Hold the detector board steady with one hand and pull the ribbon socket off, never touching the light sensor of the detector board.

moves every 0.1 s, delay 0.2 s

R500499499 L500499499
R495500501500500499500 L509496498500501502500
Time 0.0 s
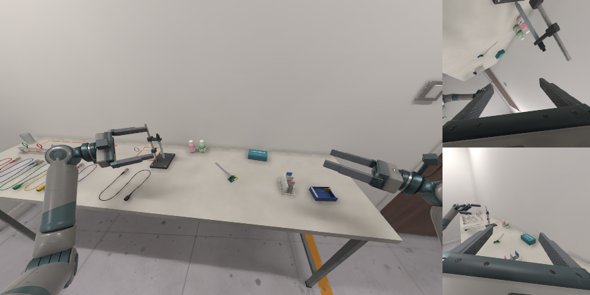C535 R599585355427507568568519571128e638628240 L426583378588507546461457581128e380631282

R487502505499500498500 L523491496500503505500
R476504510499500497500 L541488496500506509500
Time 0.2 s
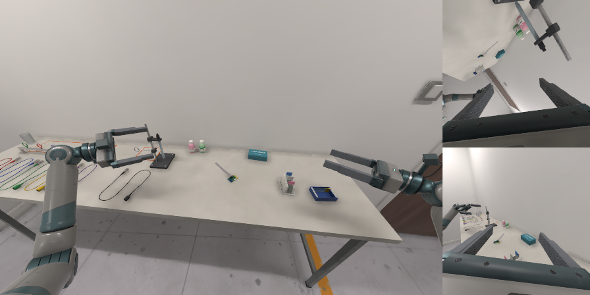C535 R599585356427507568568519571128e638628240 L426582378588507546461457582128e379631283

R466507514498501495500 L556487496499508512500
R458509517498501494500 L564491497499510514500e507478537
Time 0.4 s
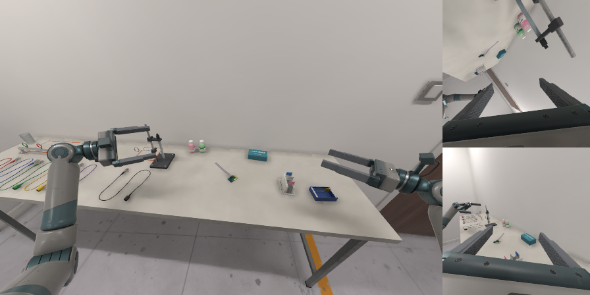C535 R596586357427509568568518571128e638628242 L432581377589511544465456583128e379630285

R453510520498501494490 L568495498499511516495e513476543
R450511521498501494500 L568502500499512518500e519475546
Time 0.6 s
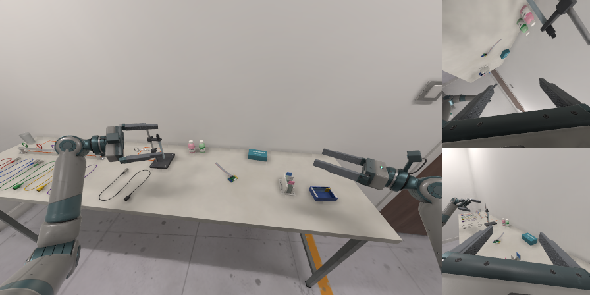C535 R587588361428513568570517570127e637628244 L445579377590520538475454585126e380626290

R447513523498501494473 L568508502499513519488
R446514523498501493500e480506534 L565515505499514520500
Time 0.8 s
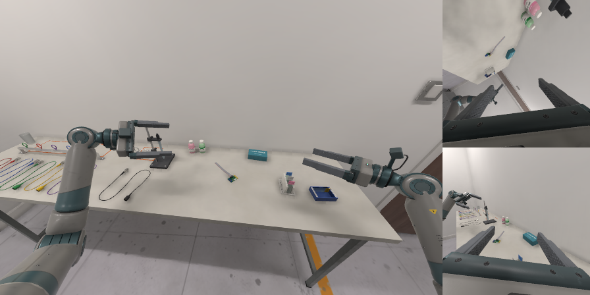C535 R579590365429516569570515569103e636628248 L456579377590530531486452587111e382622298

R446515522498501493476 L561520506499514520489
R447517522498501494500 L557524508499514520500
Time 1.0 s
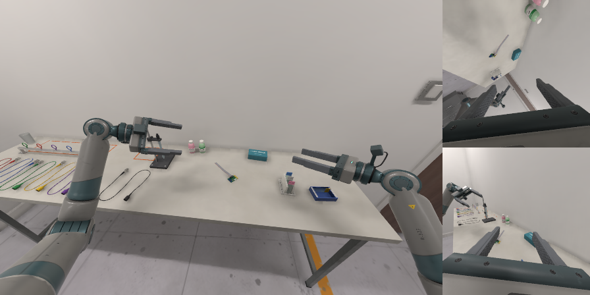C535 R572592368430518569571514569091e633629254 L464581378589537526495452588111e386617305

R449518521498501494476 L553528508499513520489
R451519520498500494500 L548531509499513520500
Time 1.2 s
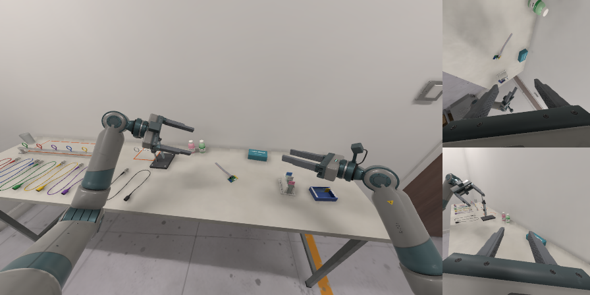C535 R564595371431522569572512568067e629630259 L474585379586548518508453588100e391613312

R454519519499500494478 L544533508500513520490
R457521518498501494500 L540535508500514520500
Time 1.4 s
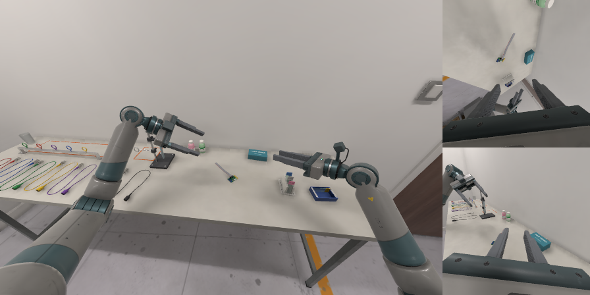C535 R555598375432525569572510568042e625631264 L482590381581557511520455587089e397609319

R460523516498501494480 L537536508500514520491
R464524515498501494500 L533537508499513521500
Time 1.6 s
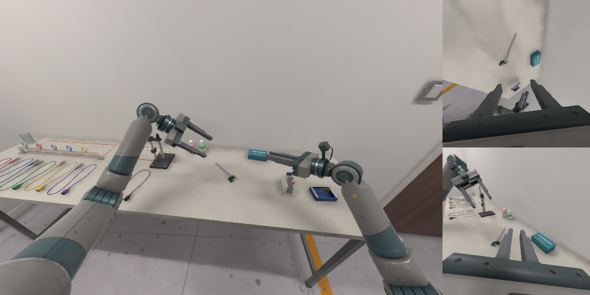C535 R548601378433528569573508568020e620632269 L489596382575566505531458585079e403605324

R467526514498501495500 L530537507499513521500
R470527512498501495500 L527537507499513521500e537470523
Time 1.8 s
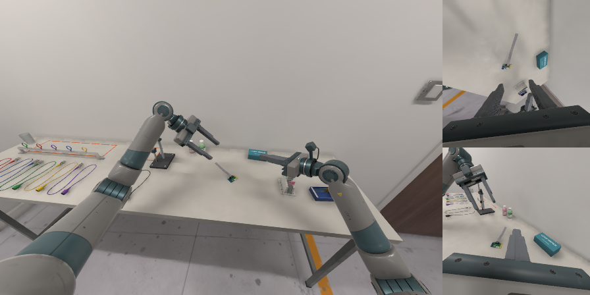C535 R540607382434532569574506567000e616634272 L496604384565576497545464582070e410601328

R472528511499501495500 L524537506500513520500e536470521
R476528509499501495500 L521536505500513520500e538472518
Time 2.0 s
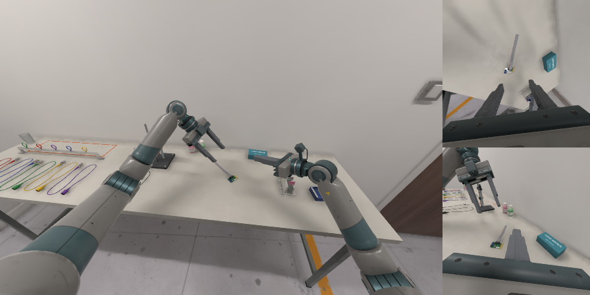C535 R535611384436534568574505567000e611635274 L501610385555583491556471578070e417597332

R479529508499500495500 L518535504500513520500e539471516
R484531506498500495500 L516534503500513520500e542471515
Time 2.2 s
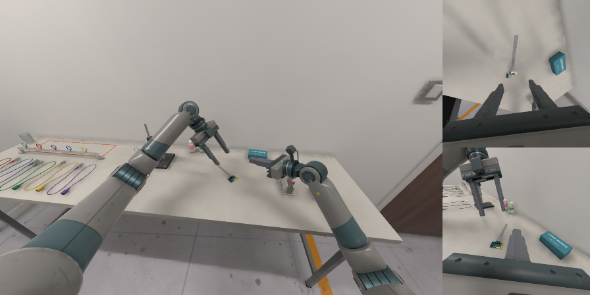C535 R532615385437536569574504567000e608637275 L504615386547587488562476575070e422592335

R487533505498500495500 L513533502500513520500e545473513
R491530503498501496500 L510529501500512518500
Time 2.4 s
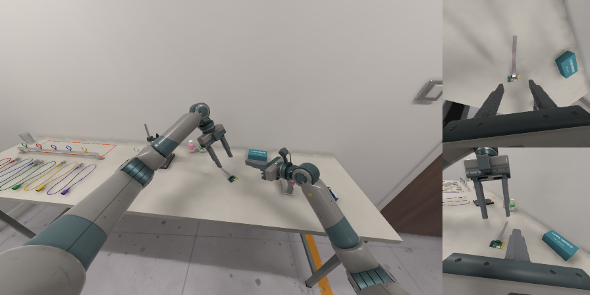C535 R529620386438538568574502567000e605638276 L507621387536592485570484570070e429588337

R493525501499501496500 L507523500500510515500
R497517500 L504514499500507510500
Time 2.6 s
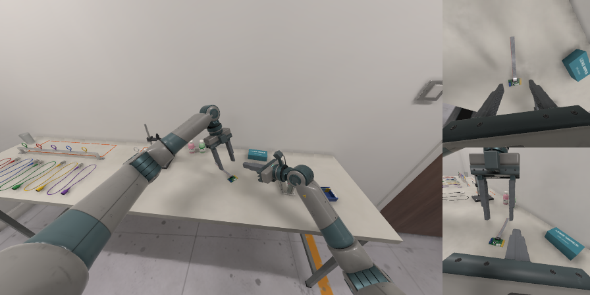C535 R527625387439540568575501567000e603639275 L508626387525595482576493564070e436584339

L501507499
hold
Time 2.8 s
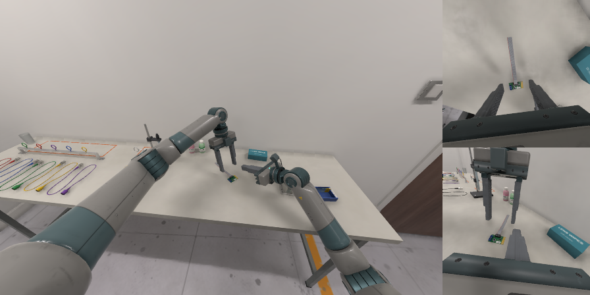C535 R527629387440542568575500566000e602640275 L509630387517597480580498560070e441582340

L499500499500500501500
hold
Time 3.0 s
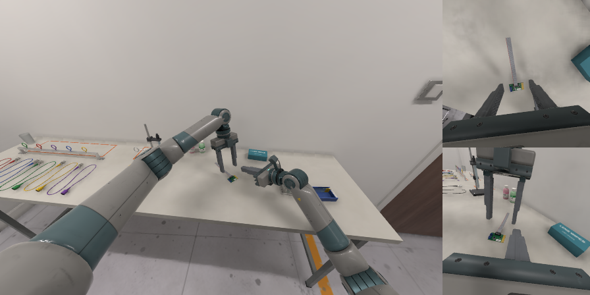C535 R527630387440542568575500566000e602640274 L509630388515597480581500559070e442582340

hold
hold
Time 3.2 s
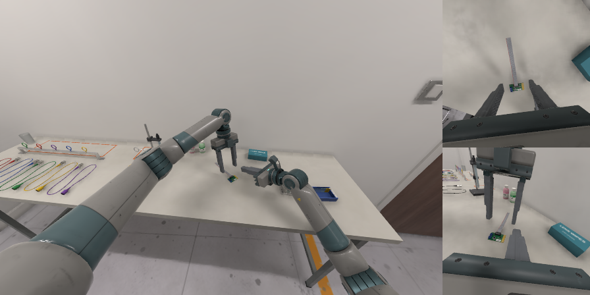C535 R527630387440542568575500566000e602640274 L509630388514597480580500559070e443582340

hold
hold
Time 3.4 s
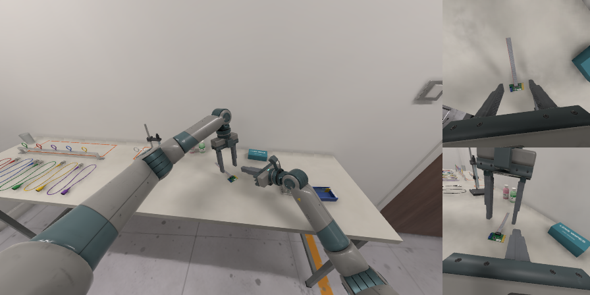C535 R527630387440542568575500566000e602640274 L510630388514597480580500559070e443582340

R499498499 L499498498
L499498497
hold
R499498499
hold
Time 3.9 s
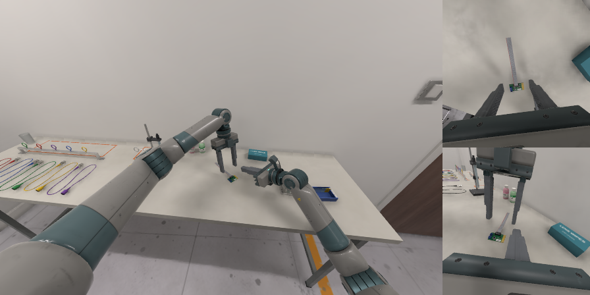C535 R527630387440542568575500566000e602640274 L509630387514597480580500560070e442582340

hold
hold
R493500495 L500501498501500500460
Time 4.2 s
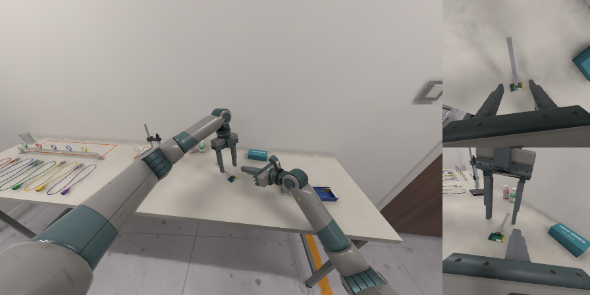C535 R527630387440542568575500566000e602640275 L509630387514597480580500560070e442582340

R486502492 L501504497501500500460
R479507489 L501506496500500500471
R477511488 L501507495
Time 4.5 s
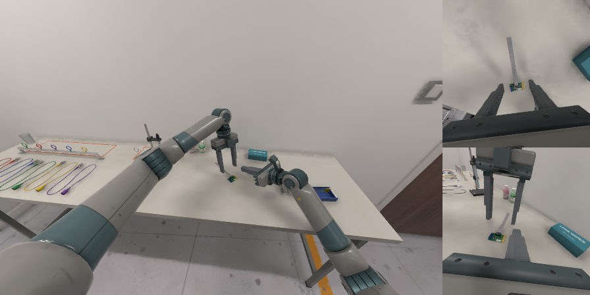C535 R526630387440542568575500566000e601641274 L509630387514597481580500559040e442582340

R481515490 L501507495
R487515493 L502507495
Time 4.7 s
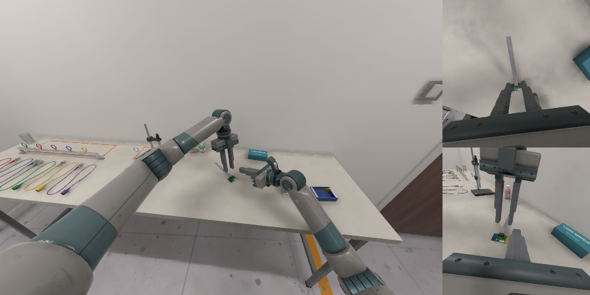C535 R522631385440542568575500566000e599643273 L510632387514597481580500559026e442583339

R493512496 L501507496501501500500
R497510498 L502508496
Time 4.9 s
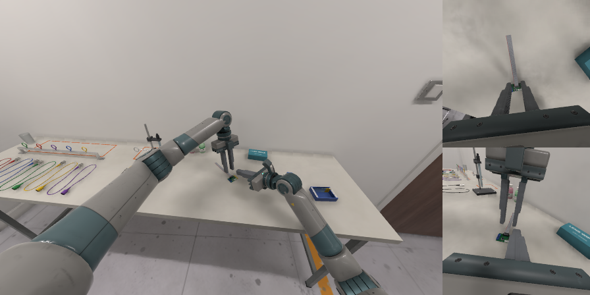C535 R519634384440542568575500566000e597644272 L510633386514597480580500560026e442584339

R499508499 L501508495
R500507499 L502508495
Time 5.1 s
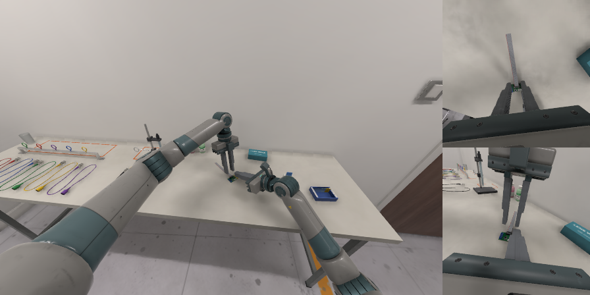C535 R518636383440542568575500566000e596645271 L510634385514597481581500559026e442585339

R500507499 L501507496
R500508499 L501507497
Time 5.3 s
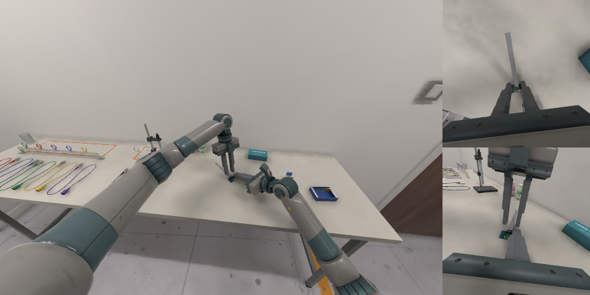C535 R518637383440542568575500566000e596645270 L511636385514597481581500559026e442586339

R500511499 L501507497
R500514499 L501506498
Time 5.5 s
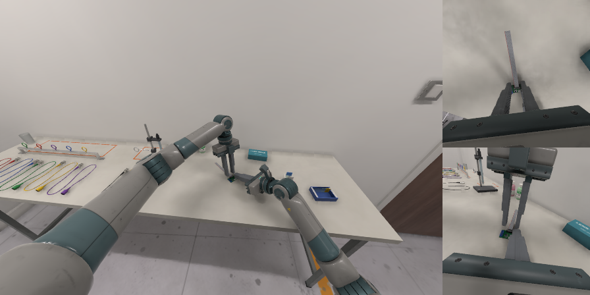C535 R518638383440541568575500566000e596646270 L511637384514597481581500559026e442587338

hold
R501514499
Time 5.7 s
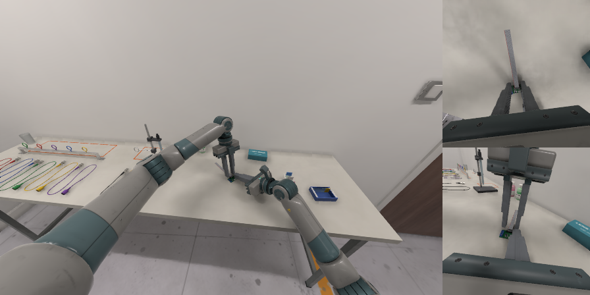C535 R518638384440540569575499566000e596646270 L511638384514597481581500559026e442588339

hold
hold
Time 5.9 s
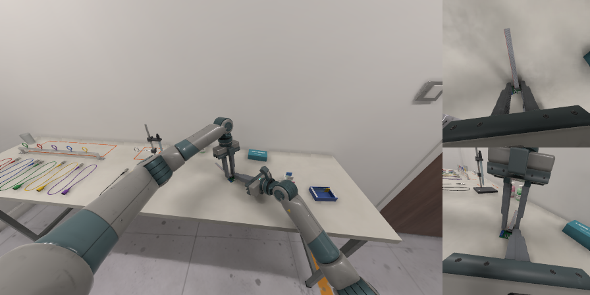C535 R518638384439539569575499566000e596646270 L511639384514597481581500559026e442588339

hold
hold
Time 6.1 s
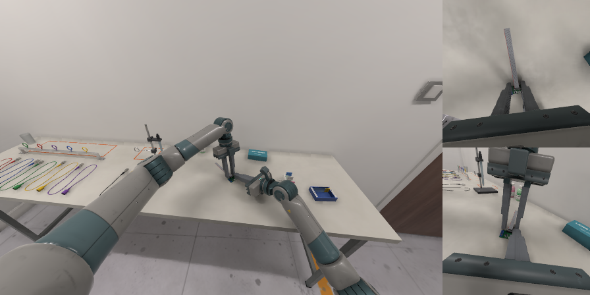C535 R518638384439539569575499566000e597646269 L511639384514597481581500559026e442588339

hold
L500500500
L500500501
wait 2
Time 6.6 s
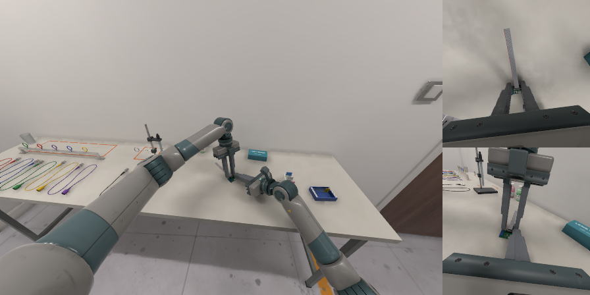C535 R518638384439539569575499566000e597646269 L512639384514597481581500559026e442588339

hold
L500499500500500499474
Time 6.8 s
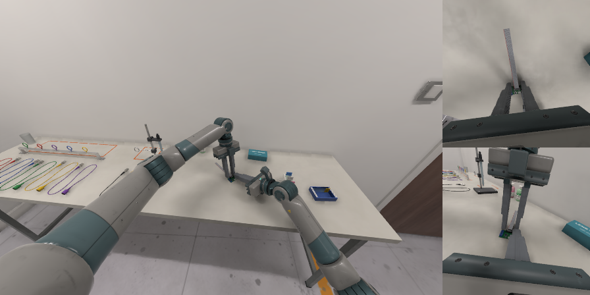C535 R518638384439539569575499566000e597646269 L512639385514597481581500559026e442588339

hold
hold
L500500500500500500500
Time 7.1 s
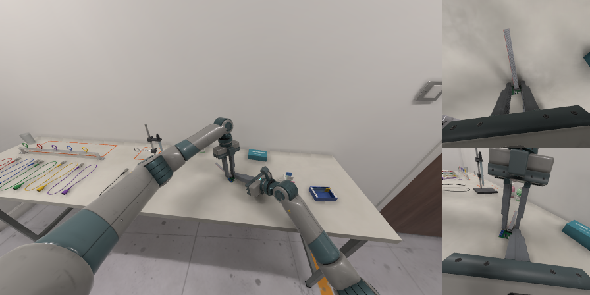C535 R518638384439539570575499566000e597646269 L512639385514597481581499559026e442588339

hold
L500500500
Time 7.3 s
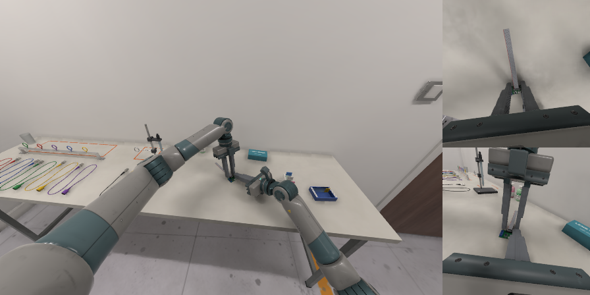C535 R518638384439539570575499566000e597646269 L512639385515597481581499559021e442588339

hold
hold
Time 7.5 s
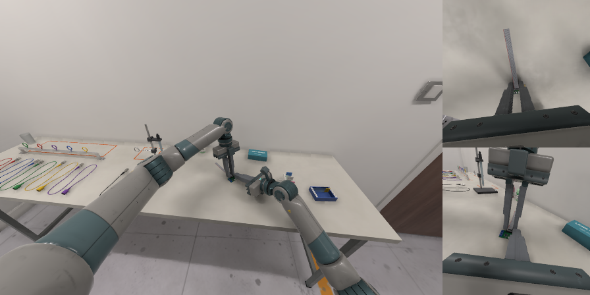C535 R518638384439539570575499566000e597646269 L512639385515597481581499559016e442588339

L500499500
L500498500
L500497500
L500496500
L500495500
L500494500
hold
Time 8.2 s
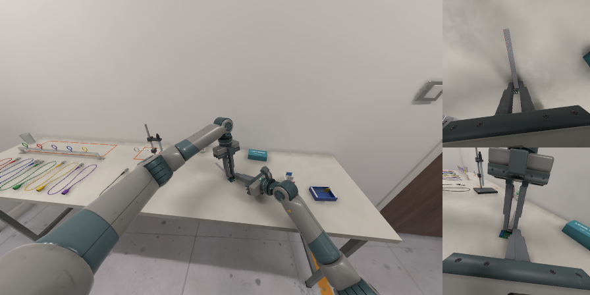C535 R518638384439539570575499566000e597646269 L512639385514597481581500559016e442588339

L499494499
L499493499
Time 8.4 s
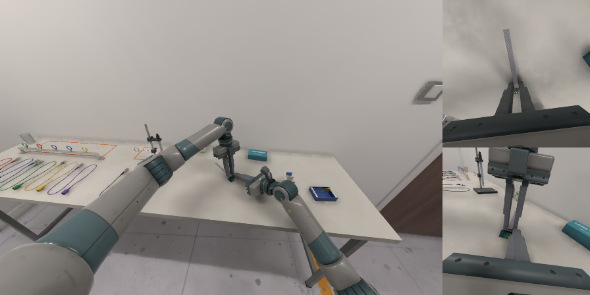C535 R518638384439538570575499566000e597646269 L512638385514597481581499559016e442588339

L500492500
hold
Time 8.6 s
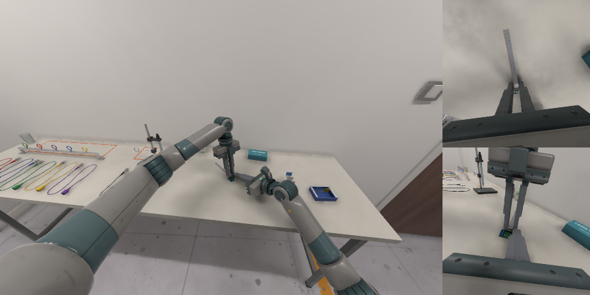C535 R518638384439539570575499566000e597646269 L512637385514597481581499559000e442587339

hold
hold
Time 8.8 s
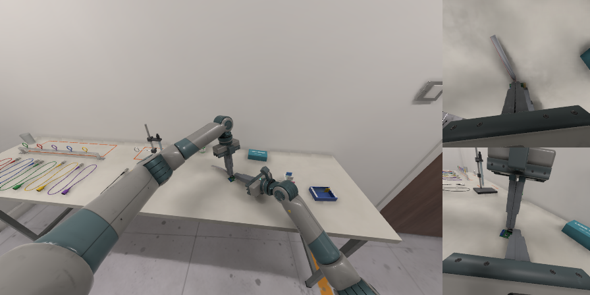C535 R518638384439539570575499566000e597646269 L512636385515597481581499559000e442587339

hold
hold
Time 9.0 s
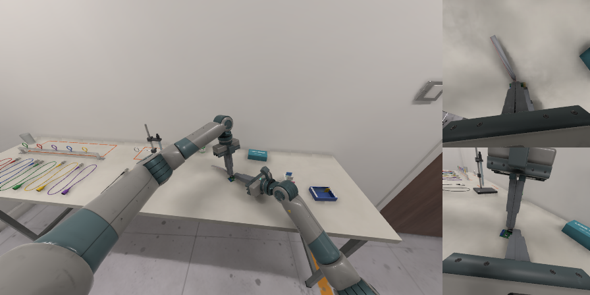C535 R518638384439539570575499566000e597646269 L512636385515597481581499559000e442587339

L499499500500500500526
hold
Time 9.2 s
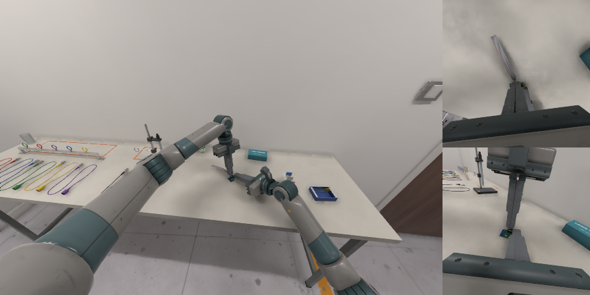C535 R518638384439539570575499566000e597646269 L512636385515597481581499559000e442587339

hold
hold
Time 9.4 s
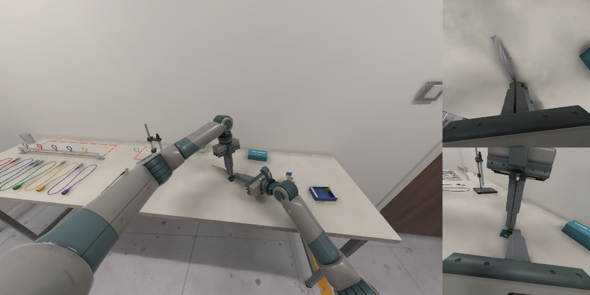C535 R518638384439539570575499566000e597646269 L511636385515597481581499559026e442587339

hold
hold
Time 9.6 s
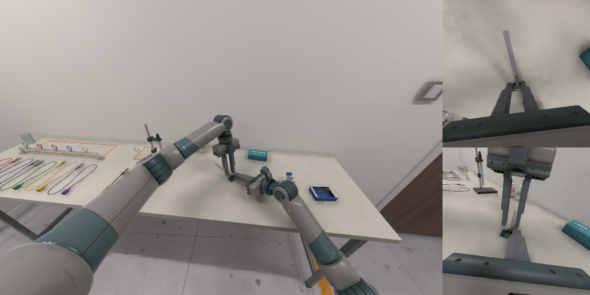C535 R518638384439539570575499566000e597646269 L511636385515597481581499559026e442587339

hold
L501502500500502500500
L501505501500505500500
L502507502500507500500
L502508503500508500500
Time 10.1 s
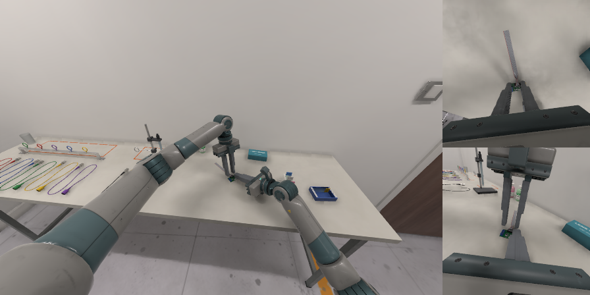C535 R518638384439539570575499566000e597646269 L512636385514597481582499558026e443587339

L501507502
L500505501
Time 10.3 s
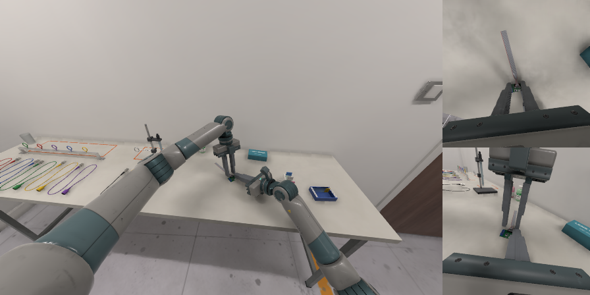C535 R518638384439539570575499566000e597646269 L512638385514597480584499554026e444587339

L500503500
hold
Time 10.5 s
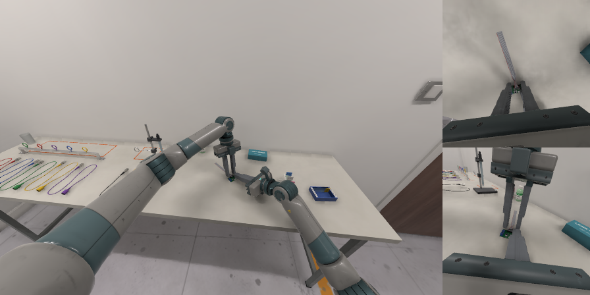C535 R518638384439539570575499566000e597646269 L512639386513597480586499551026e445587339

hold
L499500500
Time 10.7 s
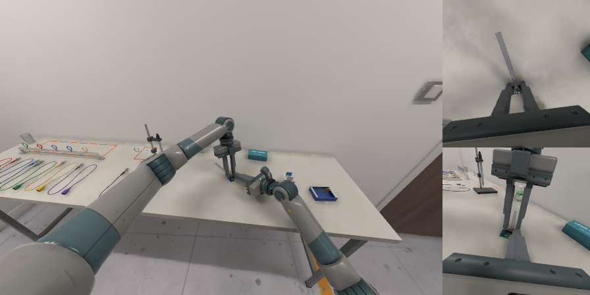C535 R518638384439539570575499566000e597646269 L512640386513597480586499551026e445587339

hold
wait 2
L500500500500500500474
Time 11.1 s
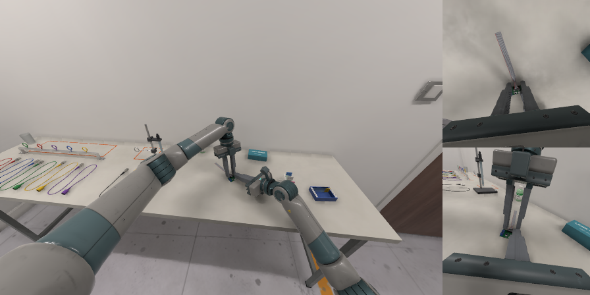C535 R518638384439539570575499566000e597646269 L512640386513597480586499551026e445587339

hold
L500500500
hold
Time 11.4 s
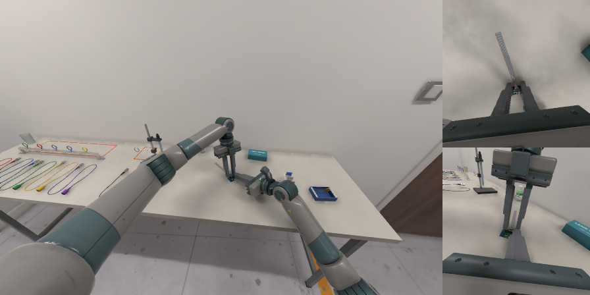C535 R518638384439539570575499566000e597646269 L512640386513597480586499551016e445587339

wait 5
L500501500
hold
hold
L500500500
L500499500
L500498500
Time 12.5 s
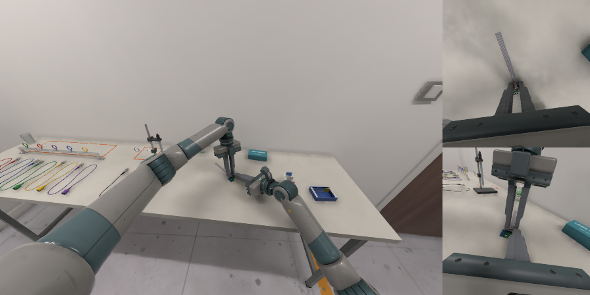C535 R518638384439539570575499566000e597646269 L512639386513597480586500551016e445587339

L500497500
L500496500
L500495500
L500494500
L500492500
L500492500
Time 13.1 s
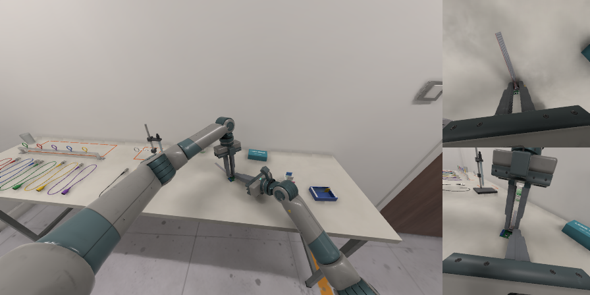C535 R518638384439539570575499566000e597646269 L512639385512597480586500551016e445587339

L500496499
L500497500
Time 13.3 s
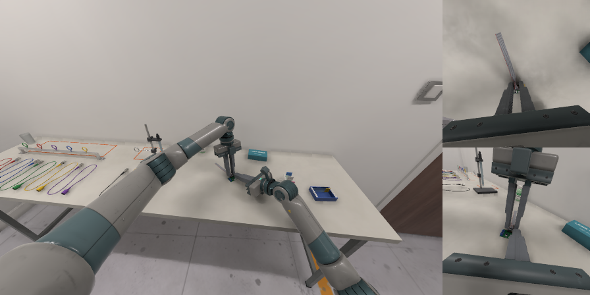C535 R518638384439539570575499566000e597646269 L512637386513597480586499551016e445586339

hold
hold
